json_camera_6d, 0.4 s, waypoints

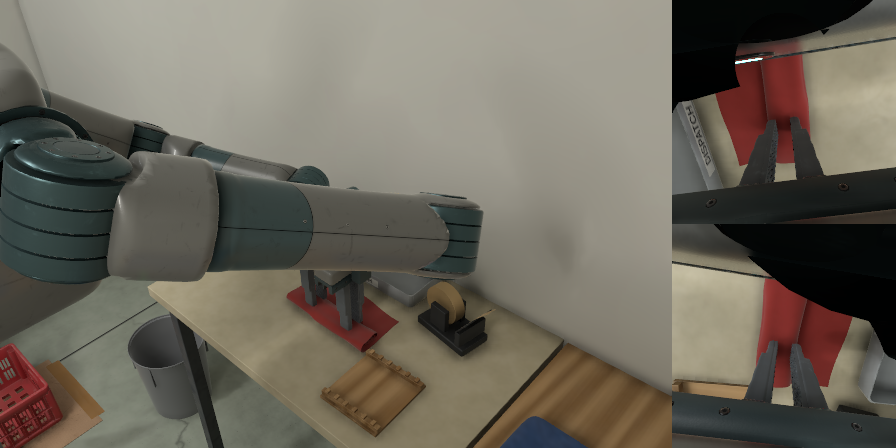R 30 187 1264, 6 81 58, 72 -44 54, 18. L -41 148 1327, 5 81 58, -72 43 -54, 18. Base. Camera 916, -6 -81 -58
{"right": {"position": [0.030, 0.187, 1.264], "rotation": [-0.692, -0.386, 0.610, 0.719, -0.435, 0.541], "gripper": 0.018}, "left": {"position": [-0.041, 0.148, 1.327], "rotation": [0.691, 0.387, -0.611, -0.721, 0.432, -0.542], "gripper": 0.018}, "base": [0.000, 0.000, 0.000]}

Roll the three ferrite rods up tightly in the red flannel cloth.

{"right": {"position": [0.009, 0.175, 1.231], "rotation": [-0.692, -0.386, 0.610, 0.719, -0.439, 0.538], "gripper": 0.017}, "left": {"position": [-0.063, 0.136, 1.294], "rotation": [0.684, 0.389, -0.617, -0.726, 0.437, -0.531], "gripper": 0.016}, "base": [0.000, 0.000, 0.000]}
